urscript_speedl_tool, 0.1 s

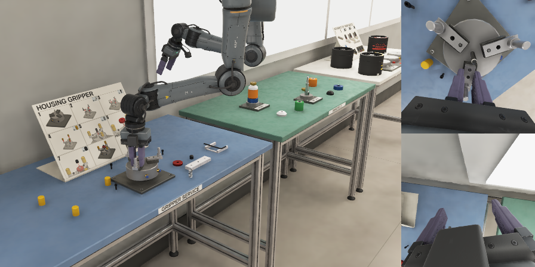R -181 464 2070, -41 90 16, 37 0 93, 94. L -228 638 1380, 0 100 0, 99 0 -17, 19. Base. Camera 727, 0 36 93, 100 1 0

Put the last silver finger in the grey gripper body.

speedl(in_tool([0.000, 0.000, 0.000, 0.00, 0.00, 0.00]), a=5) # right
rq_move(0) # right
speedl(in_tool([0.000, 0.000, 0.000, 0.00, 0.00, 0.00]), a=5) # left
rq_move(173) # left
set_base([0.000, 0.000, 0.00])
